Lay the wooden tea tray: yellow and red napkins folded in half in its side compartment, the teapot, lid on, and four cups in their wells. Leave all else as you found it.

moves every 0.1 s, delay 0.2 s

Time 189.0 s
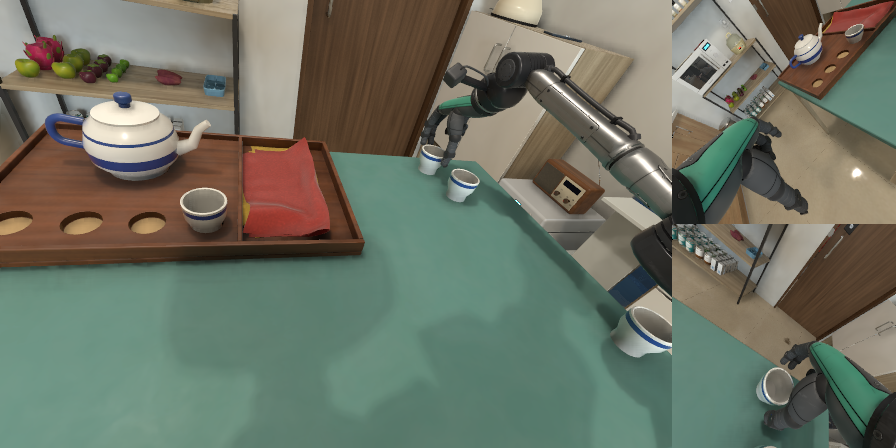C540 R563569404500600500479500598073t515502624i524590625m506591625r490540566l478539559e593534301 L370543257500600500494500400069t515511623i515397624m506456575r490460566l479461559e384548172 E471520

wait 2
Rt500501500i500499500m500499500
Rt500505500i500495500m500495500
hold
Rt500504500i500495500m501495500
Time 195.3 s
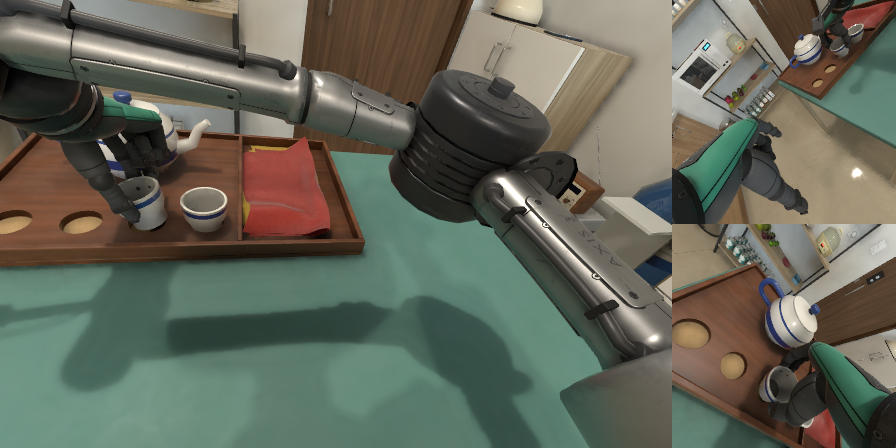C540 R448566327524597505478500598046t515514624i524575625m506575625r490543555l478542551e527524309 L370543257500600500494500400069t515511623i515397624m506456575r490460566l479461559e384548172 E471520

R502502500498500507500
R507504502497500512500
R509505502497500514500t503519497
R508504502498500513500e527507507
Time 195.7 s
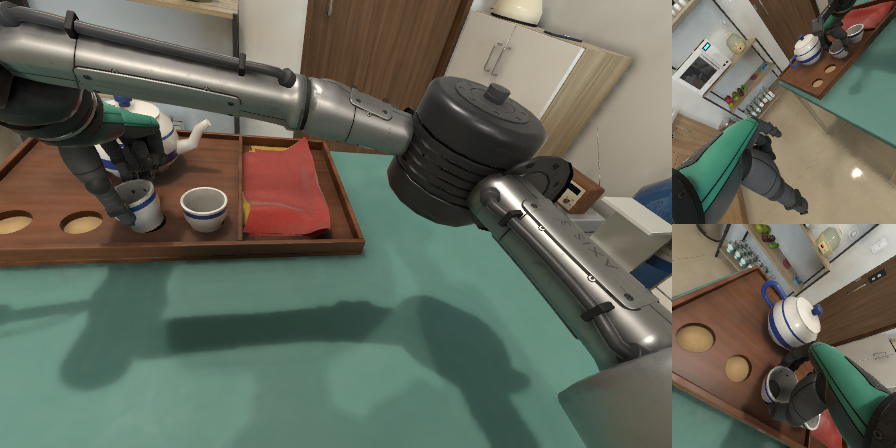C540 R446567327519598504478500598046t514514624i524575625m506575625r490543555l478542551e528526310 L370543257500600500494500400069t515511623i515397624m506456575r490460566l479461559e384548172 E471520

R506503501498500509500
hold
R501502500499500501500
hold
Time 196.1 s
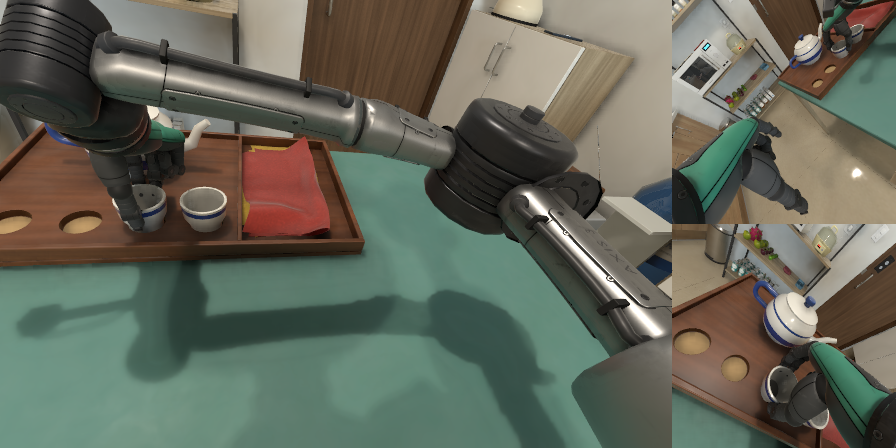C540 R448569327501600501478500597046t515514624i524575625m506575625r490543555l478542551e539529313 L370542257500600500494500400069t515511623i515397624m506456575r490460566l479461559e384548172 E471520

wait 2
R501501500t501514498i499493499m500494499
R501500500t500505500i500497500m500498500
Rt500499500i500501500m500501500
R500499500t500499500i500501500m500501500
R500490500t500499500i500502500m500502500
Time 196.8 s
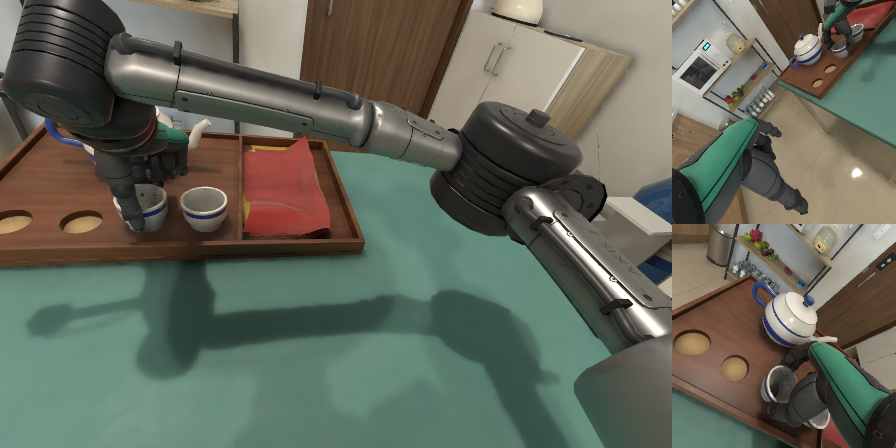C540 R449569328500600500478500597047t516514625i524576626m506575625r490543555l478542551e540529313 L370543257500600500494500400069t515511623i515397624m506456575r490460566l479461559e384548172 E471520

R502478500t500498500i500502500m500502500
R512467505t500495500i500507500m500507500r500499501l500499501
R525464511500501500500t500490500i499511500m500512500r500499502l501497503
R541475517i499511500m500512500r500498506l500499504e537492502
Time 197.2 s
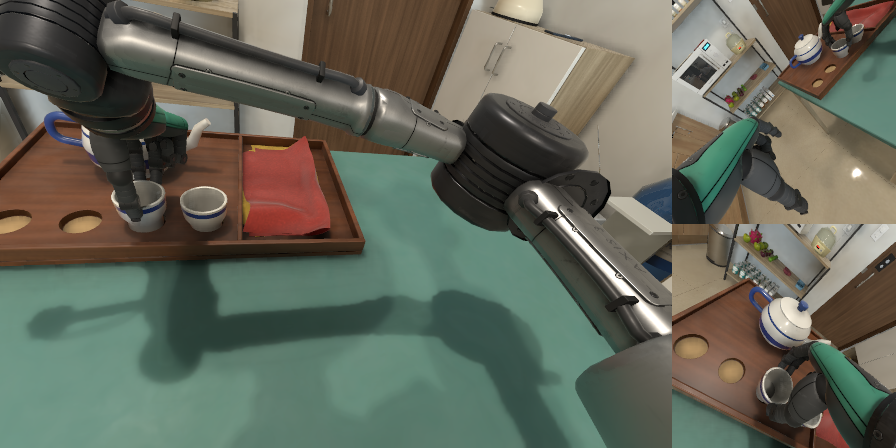C540 R449563328501600500478500597052t516511625i525579626m506578625r490543556l478542551e540528313 L370542257500600500494500400069t515511623i515397624m506456575r490460566l479461559e384548172 E471520

R552489522500501500500t499495500r500499504l501498504e551496500
R557498525500501500500r500499506l501499506
R558499525500501500500r500499505l501499504
R557500525
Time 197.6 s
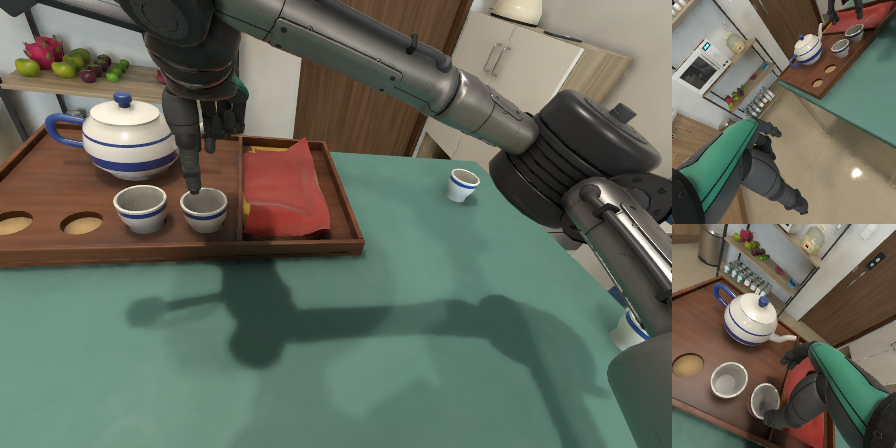C540 R467555336500600500479500598073t515502625i524590626m506590625r490541561l478539555e554525313 L370543257500600500494500400069t515511623i515397624m506456575r490460566l479461559e384549172 E471520

R557499525500501499500l500500501
R558500524500502499500r500500501l500500501e547503483
R558500524e545502480
R558499524500501500500e543503477
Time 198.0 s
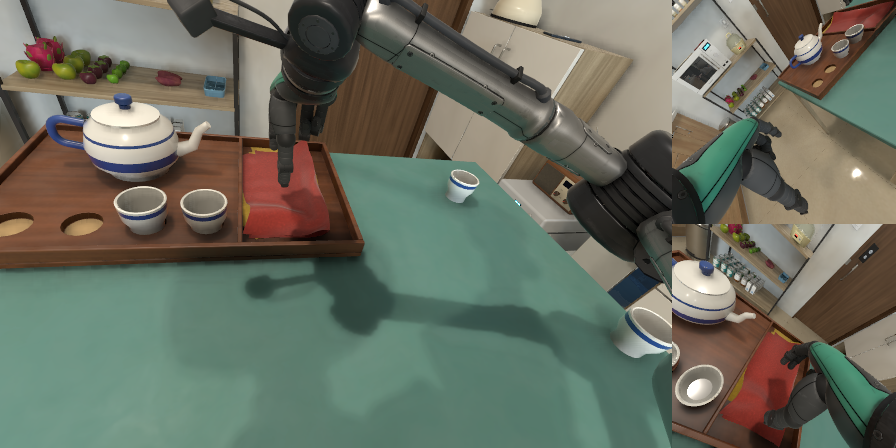C540 R491555347500600500480500598073t515502625i524591626m506591625r490540565l479539559e576528310 L370543257500600500494500400069t515511623i515397624m506456575r490460566l479461559e384549172 E471520

R557499524500501500500
R557500524
R558500524500502500500
R558500524
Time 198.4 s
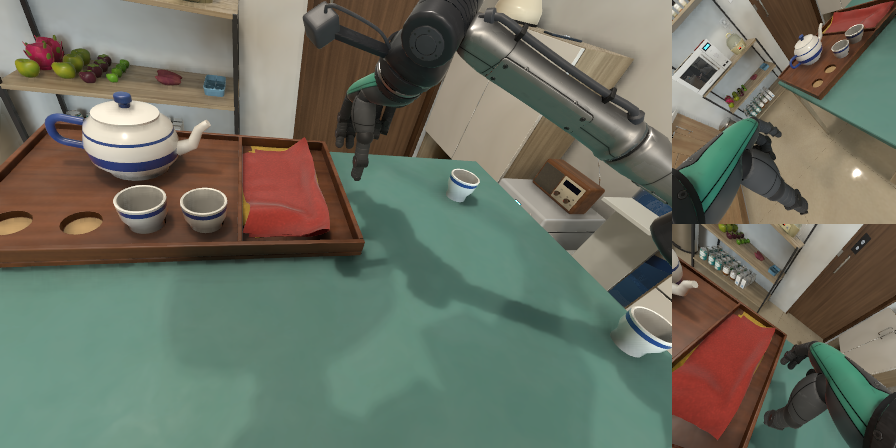C540 R515555357500600500482500598073t515502625i524591626m506591625r490540566l478539559e594529300 L370543257500600500494500400069t515511623i515397624m506456575r490460566l479461559e384548172 E471520

R558500524
R558499524500501499500
R558500524
R557500523501502500500
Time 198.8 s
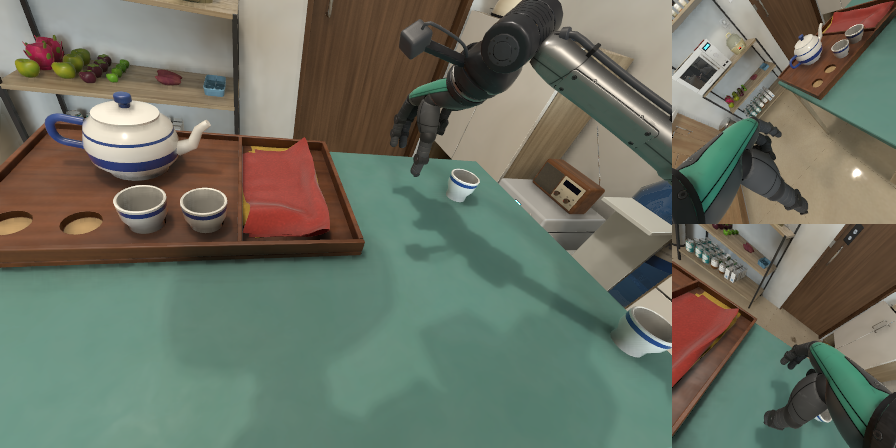C540 R539555367500600499483501599073t515502625i524591626m506591625r490540566l478539559e605530291 L370543257500600500494500400069t515511623i515397624m506456575r490460566l479461559e384548172 E471520

R557500523
R554503521
R547507519500501500500
R531513512
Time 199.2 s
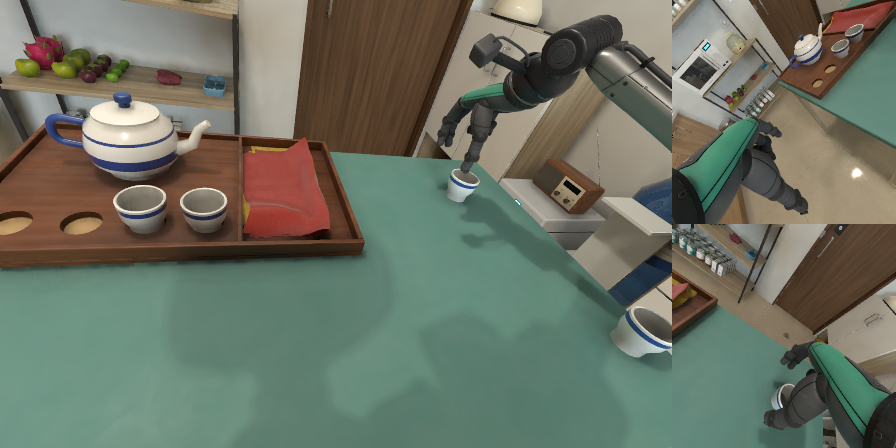C540 R560555376500600500485500599073t515502625i524591626m506591625r490540566l478539559e610531285 L370543257500600500494500400069t515511623i515397624m506456575r490460566l479461559e384548172 E471520

R514517506
R504512501
R500505500
hold
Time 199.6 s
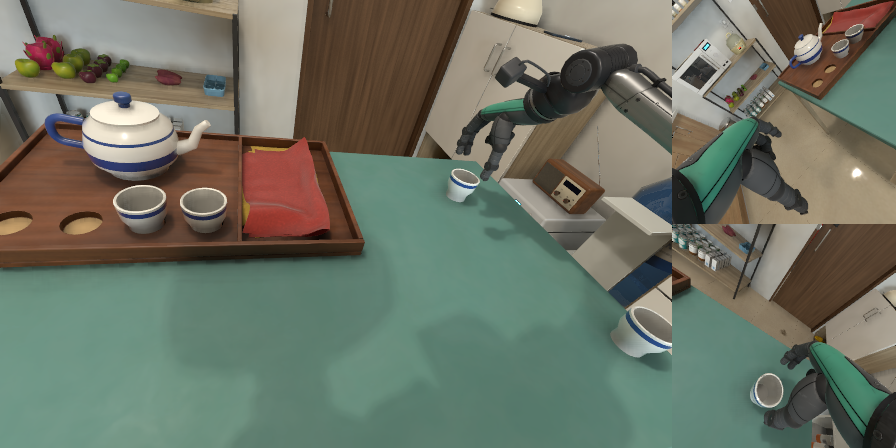C540 R574561382500600499486501599073t515502625i524591626m506591625r490540566l478539559e611531283 L370543257500600500494500400069t515511623i515397624m506456575r490460566l479461559e384548172 E471520

hold
hold
R500509498
R500518498
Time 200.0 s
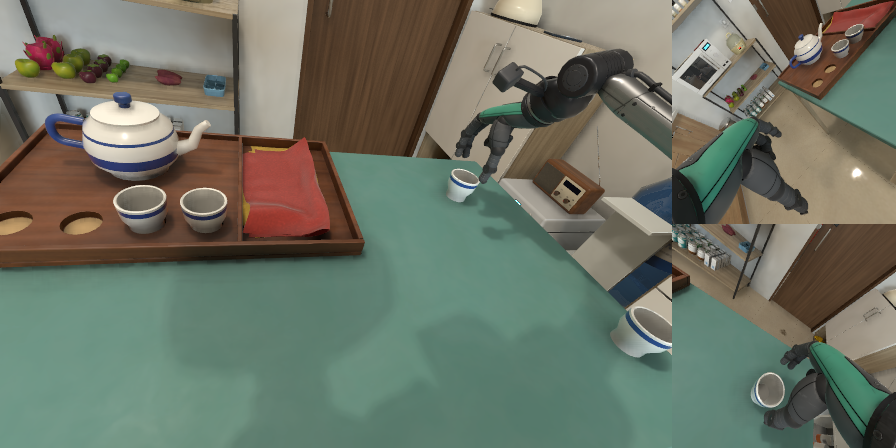C540 R573562382500600499486501599073t515502625i524591626m506591625r490540566l478539559e612531283 L370543257500600500494500400069t515511623i515397624m506456575r490460566l479461559e384548172 E471520

R500523498
R500521499
R500513499
hold
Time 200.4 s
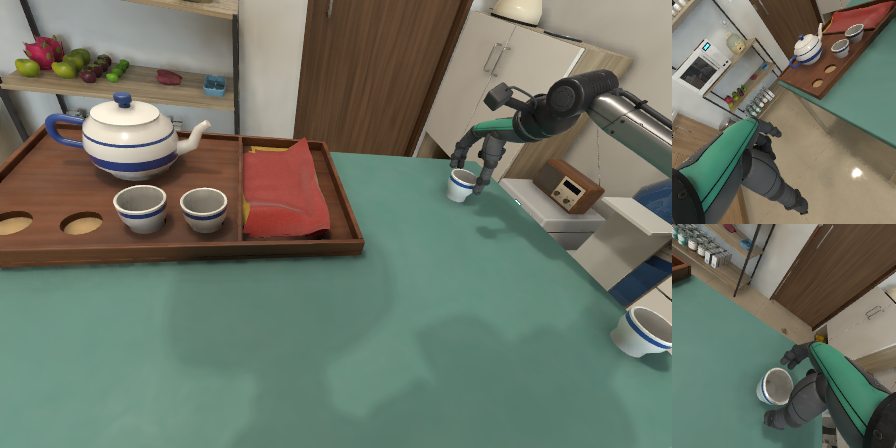C540 R573569382500600499486501599073t515502625i524591626m506591625r490540566l478539559e612532281 L370543257500600500494500400069t515511623i515397624m506456575r490460566l479461559e384548172 E471520

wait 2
Rm500499500
Rt500504500i500496500m500495500
hold
Ri500496500m500495500
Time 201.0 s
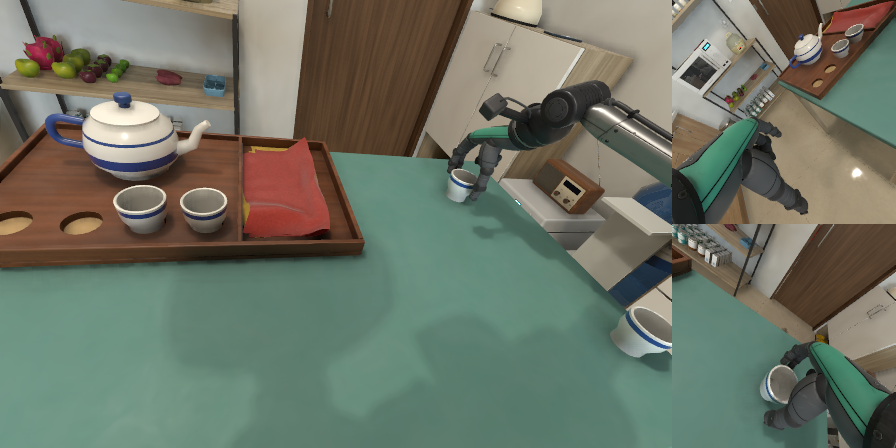C540 R573571381500600499486501599073t515502625i524591626m506590625r490540566l478539559e613532281 L370543257500600500494500400069t515511623i515397624m506456575r490460566l479461559e384548172 E471520

Rt500503500i500496500m500495500
Rt500503500i500496500m500495500
Rt500503500i500496500m500495500
Rt500504500i500496500m500495500
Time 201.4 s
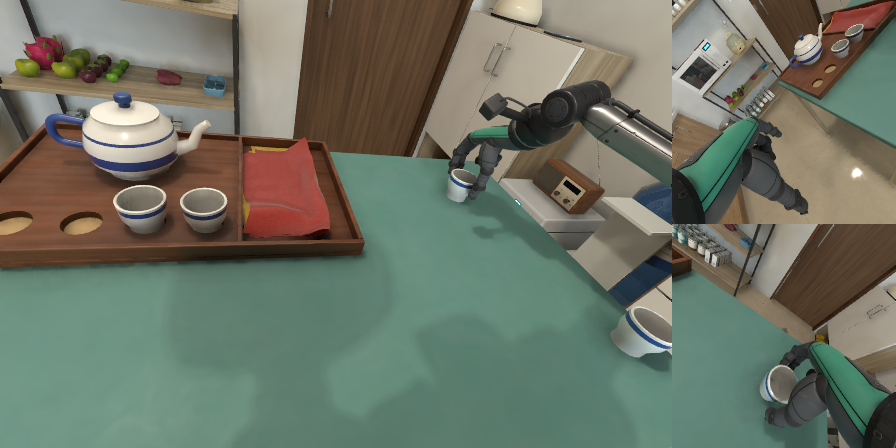C540 R573571381500600499486501599063t515507625i524585626m506583625r490540566l478539559e613532281 L370543257500600500494500400069t515511623i515397624m506456575r490460566l479461559e384548172 E471520

Ri500495500m500495500
Rt500504500i500495500m500495500
Rt500504500i500495500m500498500
Rt500504500i500495500m500501500
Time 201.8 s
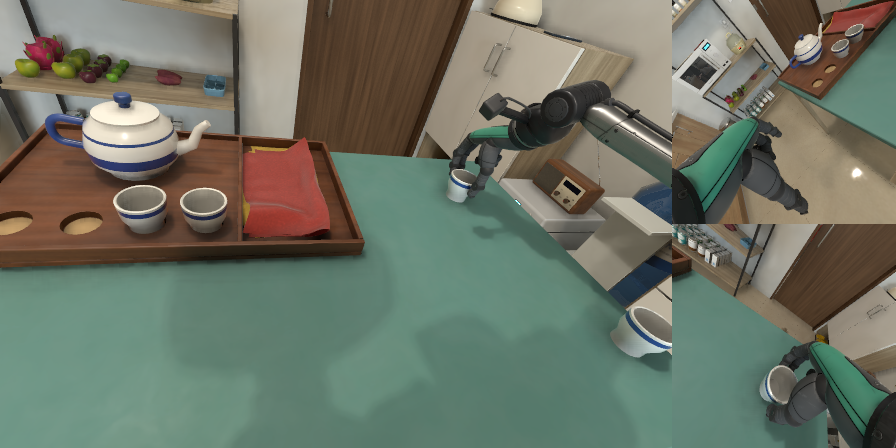C540 R573571381500600499486501599053t515511625i523579626m506578625r490540566l478539559e613532281 L370543257500600500494500400069t515511623i515397624m506456575r490460566l479461559e384548172 E471520

Rt500499500i500498500
Rt500505499i500497499m500496499
Rt501512499i499494499m500493499r500500497l501501498
Rt501519498i499492499m500490498
Ri499492499m500492498r500500497l501500497
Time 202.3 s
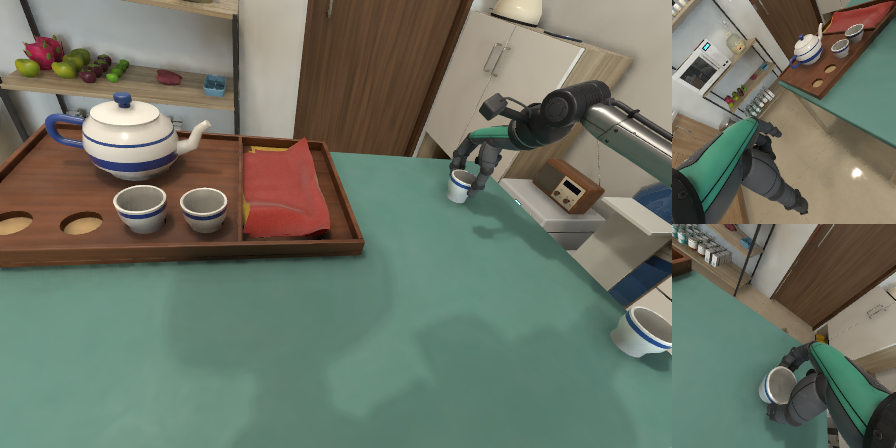C540 R573571381500600499486501599049t515512624i524576625m506576625r490540566l478539559e613532281 L370543257500600500494500400069t515511623i515397624m506456575r490460566l479461559e384548172 E471520

R500499500t501519497i499490498m500490497r500500497l500500498
R500498500t501518497l500500498
R500491500r500500497l500500498
R500481500m499491498r500500497l501501498
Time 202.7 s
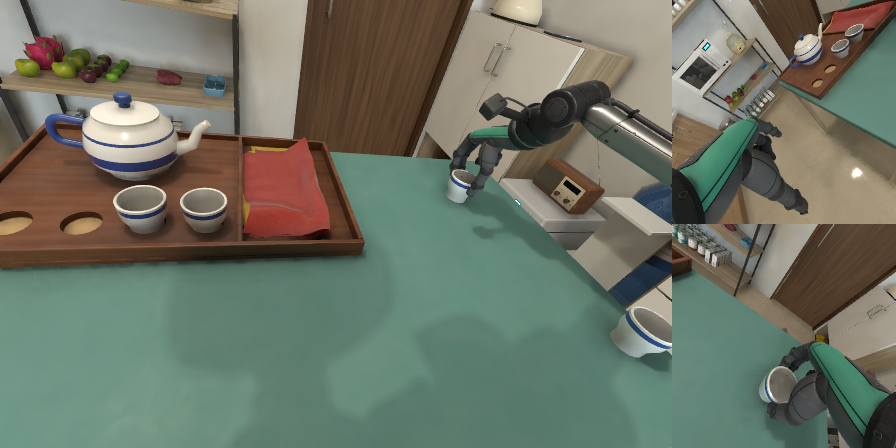C540 R573571381500600499486501599046t515514625i524575625m506575625r490540562l479540556e613532281 L370543257500600500494500400069t515511623i515397624m506456575r490460566l479461559e384548172 E471520

R498468499
R494457497t501519497i499491499r500501497l500501498
R481460490
R465471483
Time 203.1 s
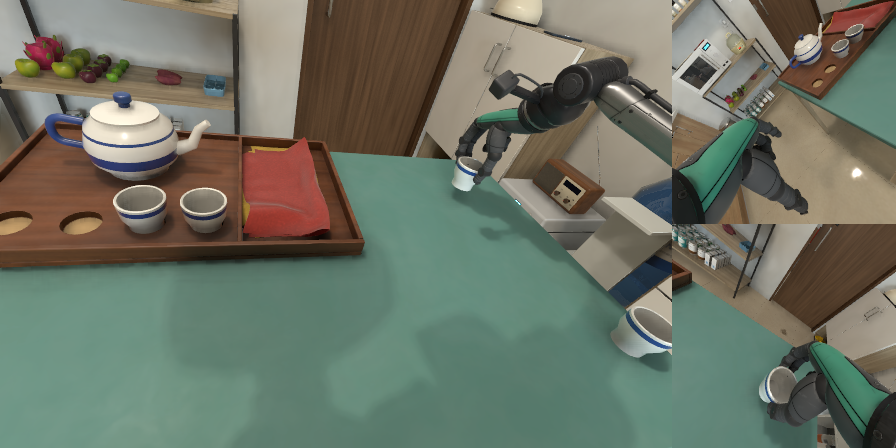C540 R573562381500600500486500599046t515514624i523575625m506574625r490540559l479540554e612532282 L370543257500600500494500400069t515511623i515397624m506456575r490460566l479461559e384548172 E471520

R454484479r499501499l500501498
R449493477500499500500
R449498476
R449499476r500502499
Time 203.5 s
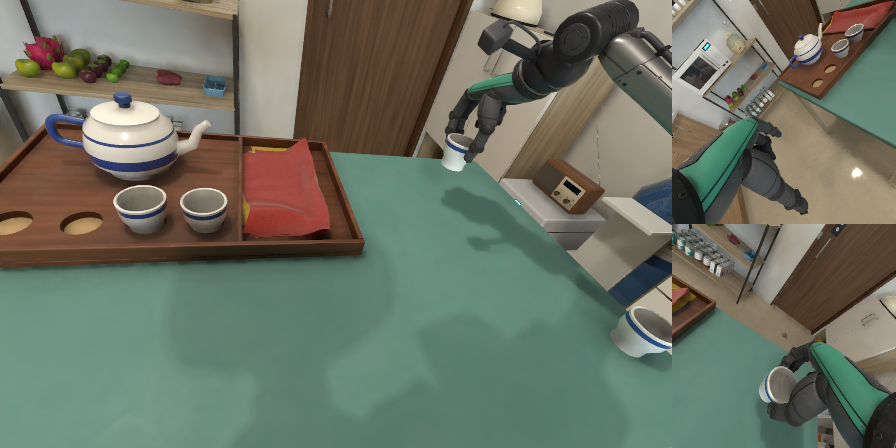C540 R558551374500600500486500599046t515514624i524575625m506575625r490542557l478541552e610531285 L370543257500600500494500400069t515511623i515397624m506456575r490460566l479461559e384548172 E471520

R449499477499499500500
R448500477e484498518
R448500478
R448499478
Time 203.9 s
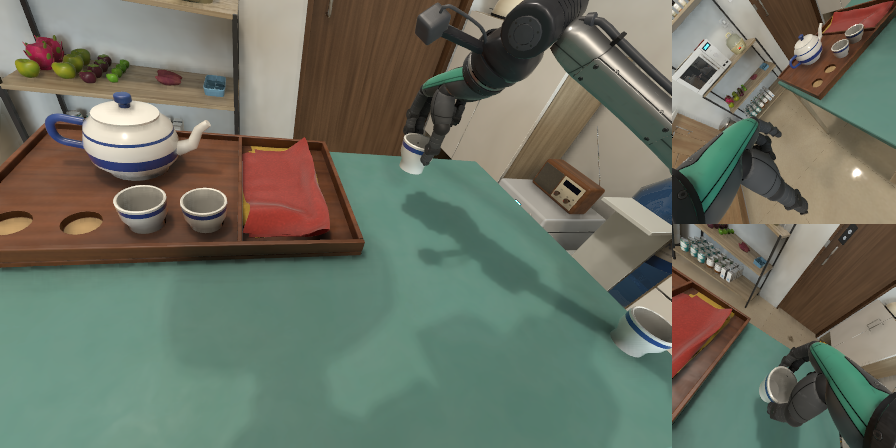C540 R536551364500600500485500599046t515514624i524575625m506575625r490543556l478542551e605531290 L370543257500600500494500400069t515511623i515397624m506456575r490460566l479461559e384548172 E471520

R448500478
R448500479499499500500
R447500479
R447500480500499501500e463496521
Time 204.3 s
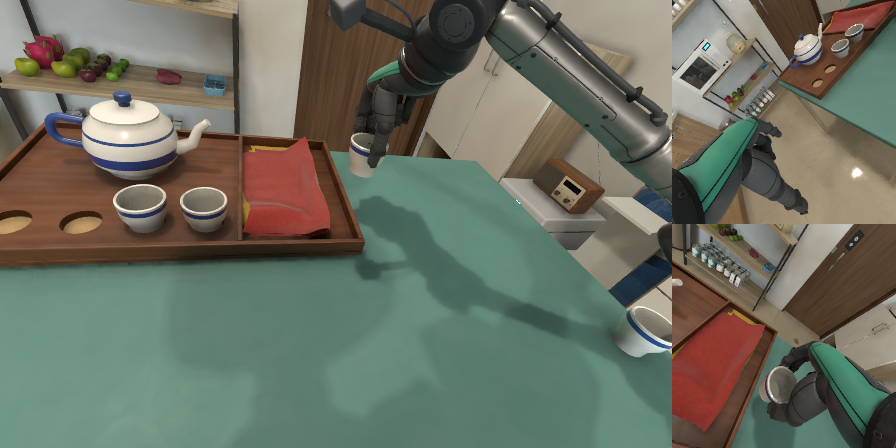C540 R515550355500600500485500599046t515514624i524575625m506575625r490543556l478542551e596531299 L370543257500600500494500400069t515511623i515397624m506456575r490460566l479461559e384548172 E471520

R447500480e460494519
R448499480500499500500e458494517
R448499480
R447499481500499500500
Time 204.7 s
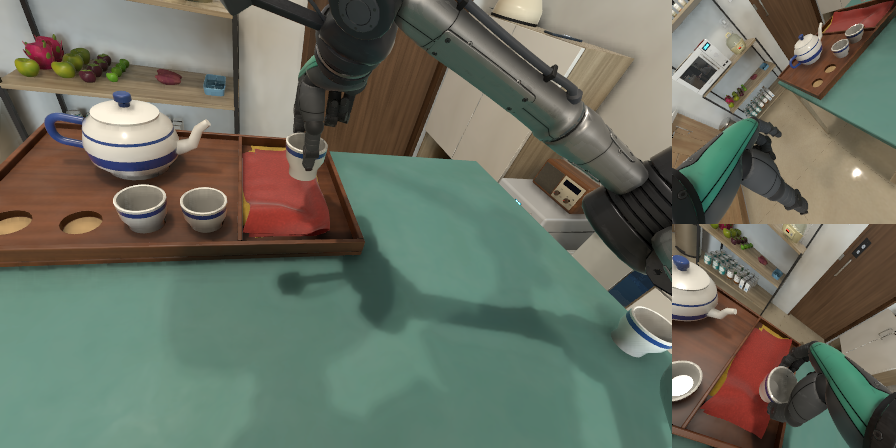C540 R493551346500600500484500599046t515514624i524575625m506575625r490543556l478542551e580530308 L370543257500600500494500400069t515511623i515397624m506456575r490460566l479461559e384548172 E471520

R447500481
R447500482
R447500482500499501500e451493501
R447500482e451491497
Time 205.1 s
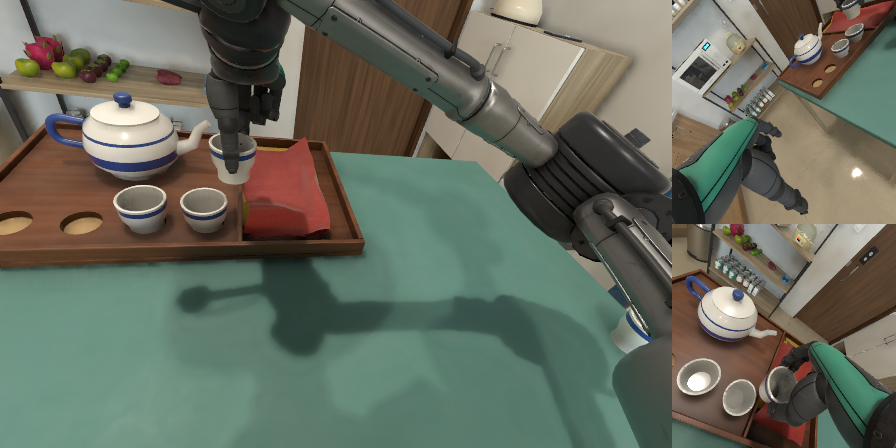C540 R471551338501600499482501598046t515514624i524575625m506575625r490543556l478542551e560528313 L370543257500600499494499400069t515511623i515397624m506456575r490460566l479461559e384548172 E471520

R447499483
R447500483t500518497
R449501483
R453503484
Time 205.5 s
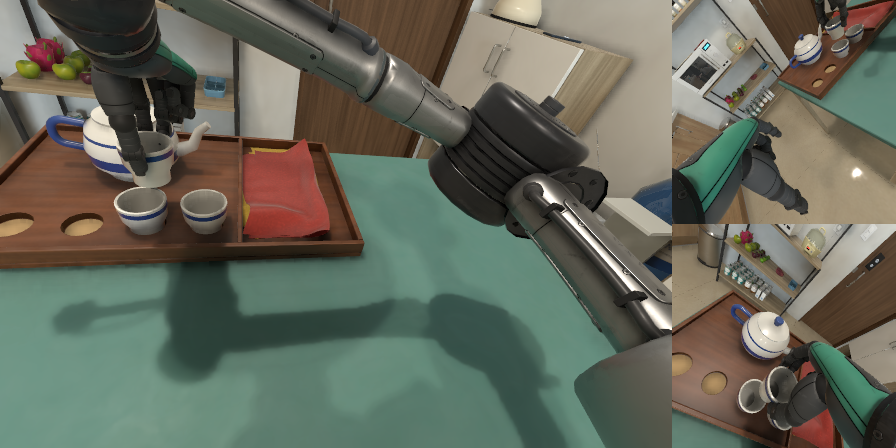C540 R448551331501600499482501598046t515514624i524575625m506575625r490543556l478542551e538526312 L370543257500600500494500400069t515511623i515397624m506456575r490460566l479461559e384549172 E471520

R467508487501499501500
R485513491e489502496
R497512495
hold
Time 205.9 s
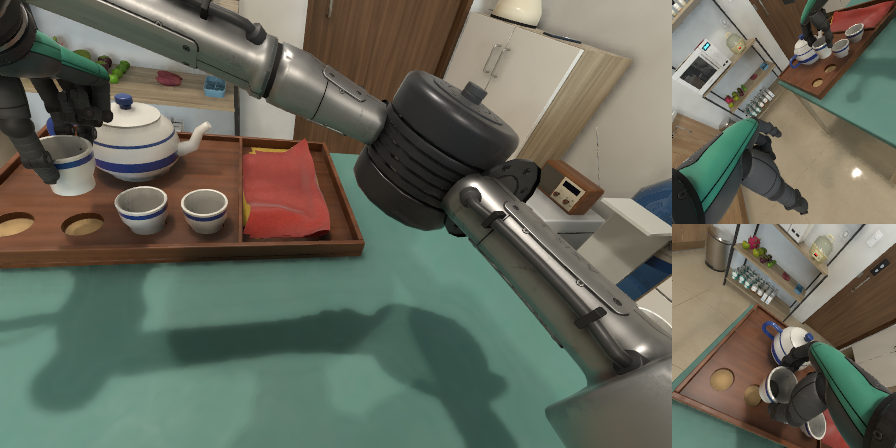C540 R432554324501600500481500598046t514514624i523575625m506575625r490543556l478542551e520525307 L370543257500600500494500400069t515511623i515397624m506456575r490460566l479461559e384549172 E471520

hold
hold
hold
R499504500500500496500
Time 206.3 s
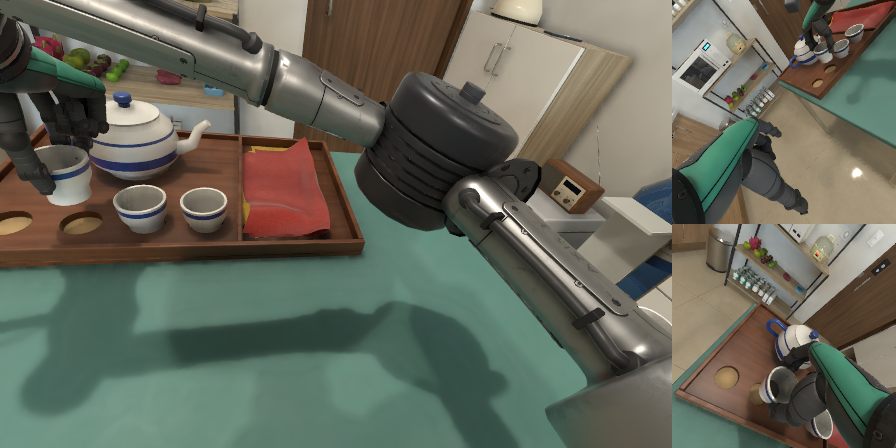C540 R431556323500600500481500598046t514514624i523575625m506575625r490543556l478542551e520525306 L370543257500600500494500400069t515511623i515397624m506456575r490460566l479461559e384548172 E471520

R497509500501500492500
R495514499502500488500
R495517499503500486500
R496516499502500488500
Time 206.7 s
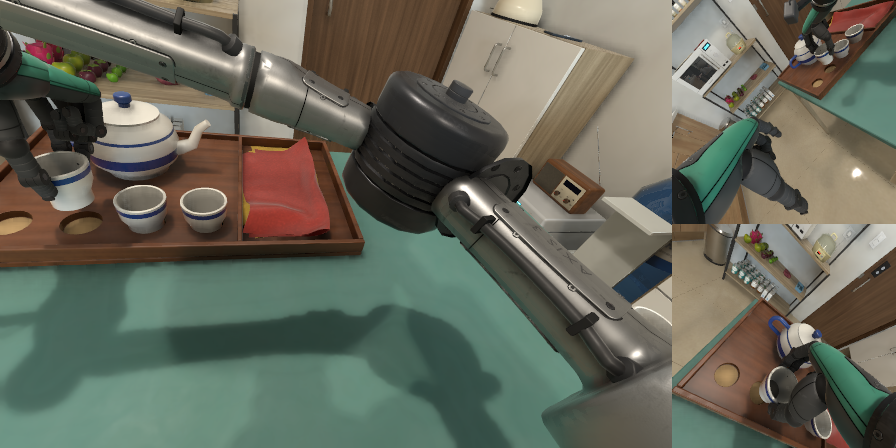C540 R431558323507600501481500598046t514514624i523575625m506575625r490543556l478542551e518525305 L370543257500600500494500400069t515511623i515397624m506456575r490460566l479461559e384548172 E471520

R497513499502500491500e486496490
R499511499501500495500e492494494
R499508499e496495497
R496505499
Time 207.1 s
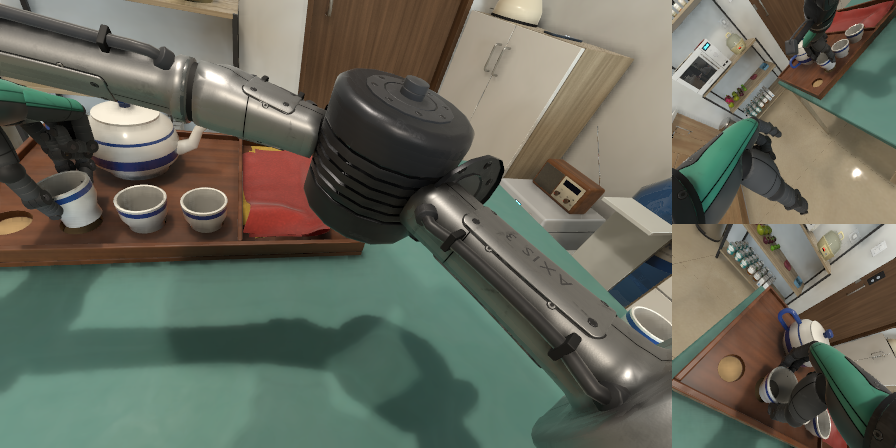C540 R430565323523597504481500598046t514514624i523575625m506575625r490543556l478542551e510525300 L370543257500600500494500400069t515511623i515397624m506456575r490460566l479461559e384548172 E471520

R494502499
R497502499500500504500
R502502500499500508500
R507503501498500512500
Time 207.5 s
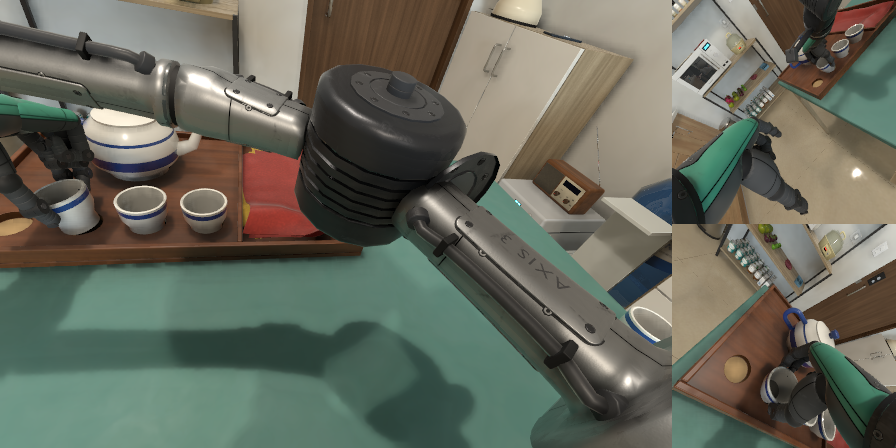C540 R428567323523597504481501598046t514514624i523575625m506575625r490543556l478542551e508524299 L370543257500600500494500400069t515511623i515397624m506456575r490460566l479461559e384549172 E471520

R508505502497500514500
R507504502498500513500
R505503501498500509500t503519497m501490497
R503502500499500505500
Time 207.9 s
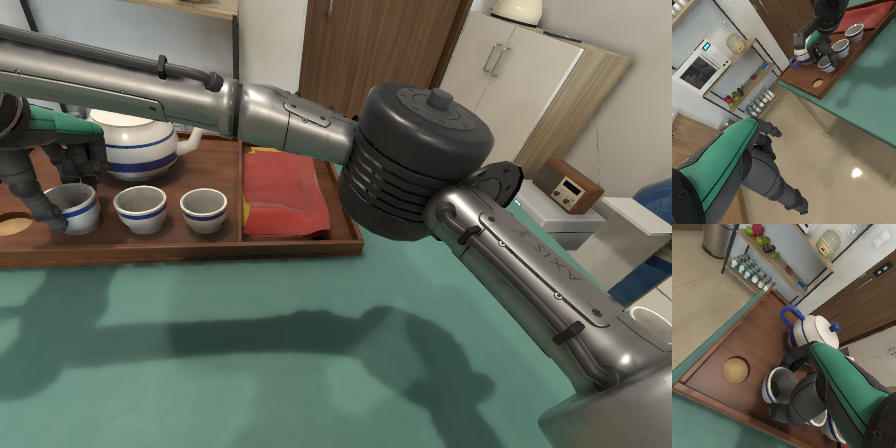C540 R430569323506600501481500598046t513514624i523575625m506575625r490543556l478542551e516527304 L370543257500600500494500400069t515511623i515397624m506456575r490460566l479461559e384549172 E471520

hold
hold
hold
hold
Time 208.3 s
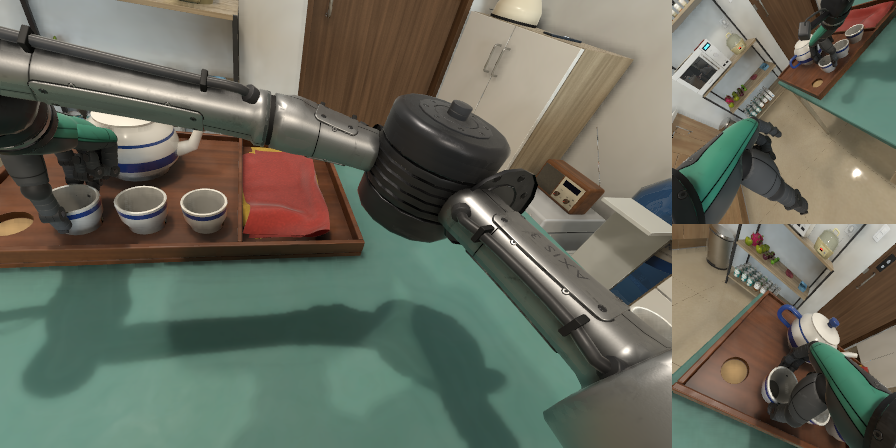C540 R431569324499600500481500598046t515514624i524575625m507574625r490543556l478542551e521529307 L370543257500600500494500400069t515511623i515397624m506456575r490460566l479461559e384549172 E471520

R500501500t501512499i499494499m500494499
R500500500t500503500i500499500m500499500
Rt500499500i500501500m500501500
R500498500t500499500i500502500m500501500
R501488500t500498500i500502500m500502500
R503475500t500498500i500502500m500502500
R514463501500497500500t500494500i500508500m500508500r500499502l500499501e513482504
R528460502500495500500t500489500i500513500m500514500r500496504l501497503e528482509
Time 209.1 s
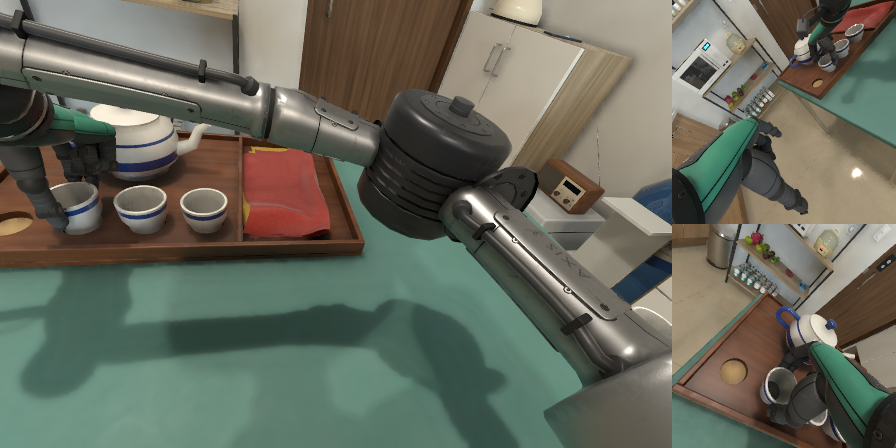C540 R431566323500600500481500598052t515511624i524578626m507577625r490543556l478542551e521528307 L370543257500600500494500400069t515511623i515397624m506456575r490460566l479461559e384549172 E471520

R547472505500492500500t500493500r500499505l501498505e548491514
R560488507500490500500r500499503e563501515
R566498507499488499500r500501504l500500502e572507511
R567500506499488499500t500501500l500500503e573511504
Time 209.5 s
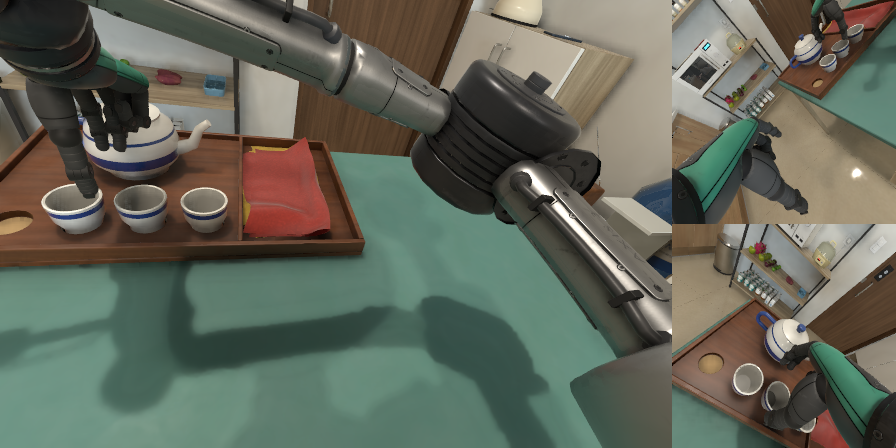C540 R445553325500600500473499596073t514502625i524590626m507590625r490541560l479539554e532522311 L370543257500600500494500400069t515511623i515397624m506456575r490460566l479461559e384549172 E471520

R567499505500488499500r500501503e574509495
R568500503500488499500r500500502l500500503e574509487
R568500501499488499500e574507478
R567501499499489499500r500499501
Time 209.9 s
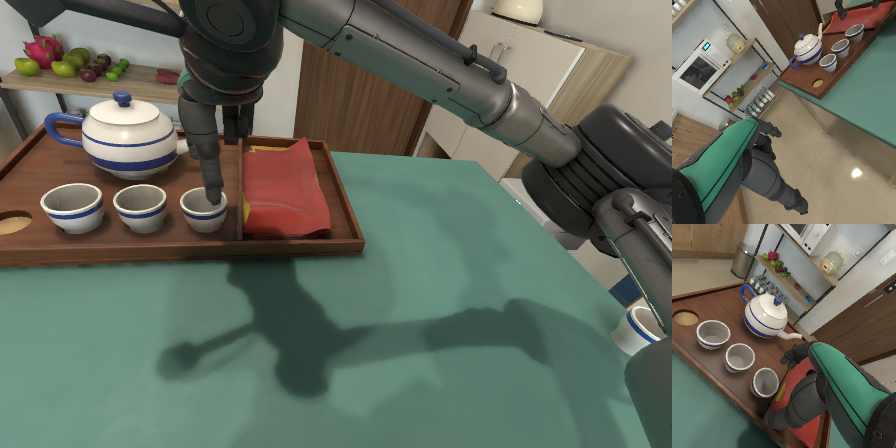C540 R472553328500600501457499590073t514503624i524591626m507591625r490542564l478539558e563526313 L370543257500600500494500400069t515511623i515397624m506456575r490460566l479461559e384549172 E471520

R567500498500489500500r500499501
R567501497500488500500
R568500496499488499500r500499501
R567499495499489499500
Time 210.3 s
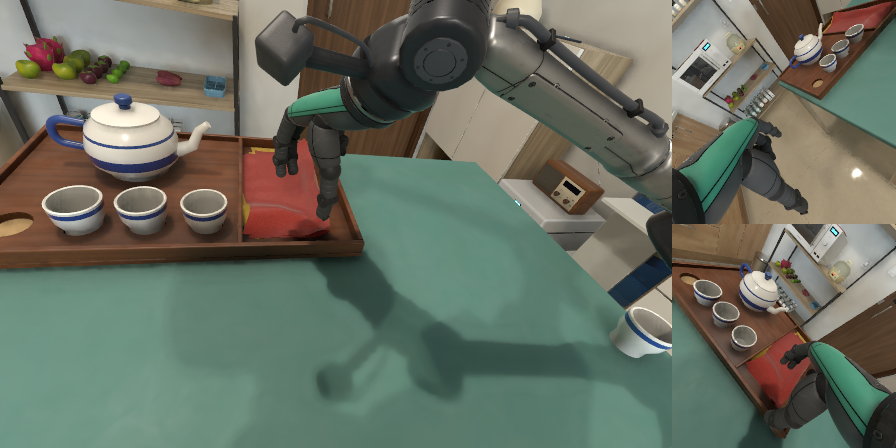C540 R500553328500600501442499582073t514503624i524591626m507591625r490541565l478539559e593529301 L370543257500600500494500400069t515511623i515397624m506456575r490460566l479461559e384549172 E471520

R567499493500489499500
R567500491500489500500e535503431
R567500490499489500500e526506433
R567500489499489500500
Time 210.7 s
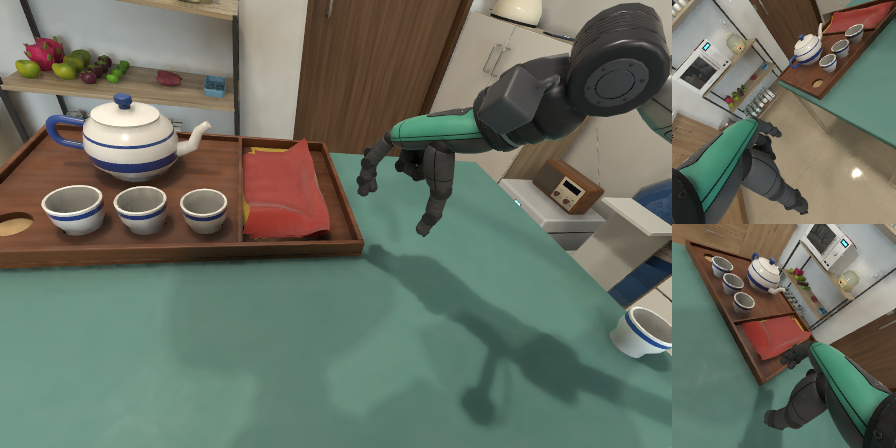C540 R528553325500600501430500571073t514503624i524591626m507591625r490540566l478539559e616530276 L370543257500600500494500400069t515511623i515397624m506456575r490460566l479461559e384549172 E471520

R567500489499489499500
R566500488500489499500
R566500486500489499500e501512459
R566500485499489500500e499514468
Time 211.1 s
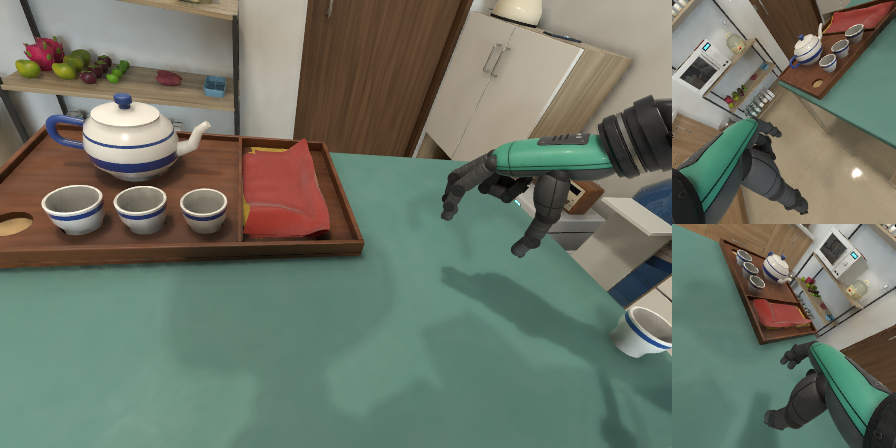C540 R555553321500600500419500559073t514503624i524591626m507591625r490540566l478539559e624532249 L370543257500600500494500400069t515511623i515397624m506456575r490460566l479461559e384549172 E471520

R566500483499489500500e497512476
R566500482499489499500
R565500481499489499500
R563500482499489499500
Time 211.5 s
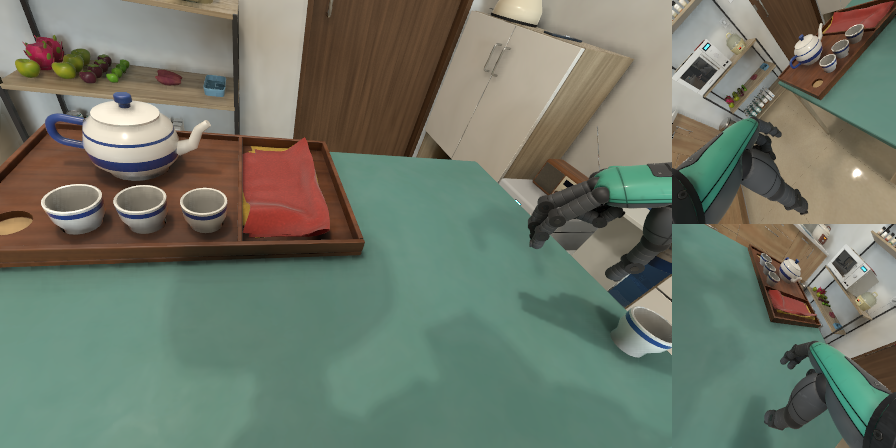C540 R583552314499600501411499546073t514503624i524591626m507591625r490540566l478539559e624537233 L370542257500600500494500400069t515511623i515397624m506456575r490460566l479461559e384548172 E471520

R560506483499490499500
R553512485499492499500
R533519491499495499500
R514522496
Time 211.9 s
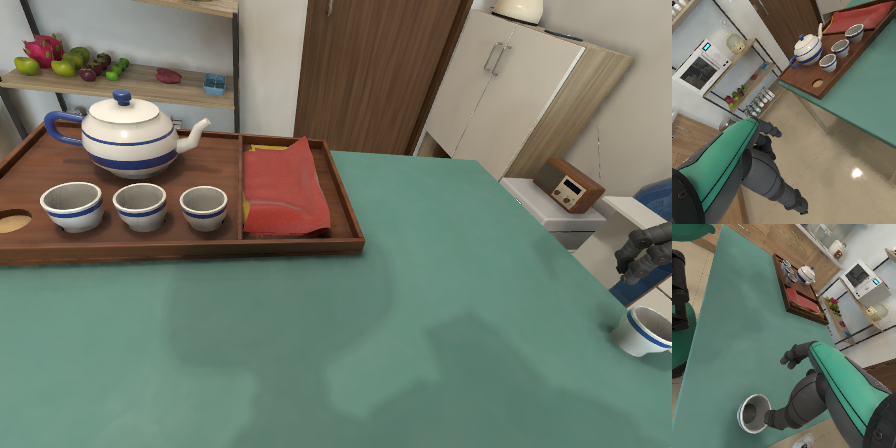C540 R608554307499600500405499532073t514503624i524591626m507591625r490540566l478539559e624538228 L370542257500600500494500400069t515511623i515397624m506456575r490460566l479461559e384548172 E471520

R503516499
hold
hold
hold
